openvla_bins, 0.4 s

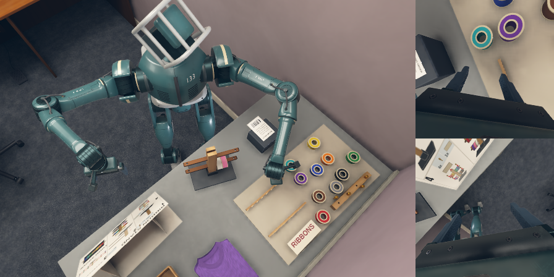R -384 143 1095, 1 41 91, -98 17 -6, 110. L 306 146 1240, 26 12 96, 6 99 -14, 69. Base. Camera 1274, -1 -41 -91

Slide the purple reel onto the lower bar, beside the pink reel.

128 128 128 128 128 128 255 160 133 129 102 178 146 160 128 128 128
